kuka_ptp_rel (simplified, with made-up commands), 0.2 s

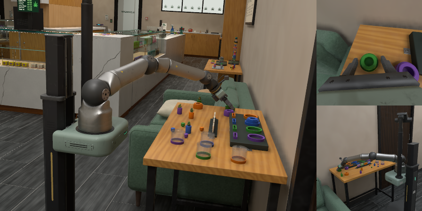R joints 106 -73 126 51 33 33 -151, 607 608 30, 68 21 -71, 29 -96 0, 69. Torso joints 441. Base. Camera 588 -1315 488, -20 95 -25, 97 22 6

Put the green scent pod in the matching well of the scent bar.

GRIP(44.8)
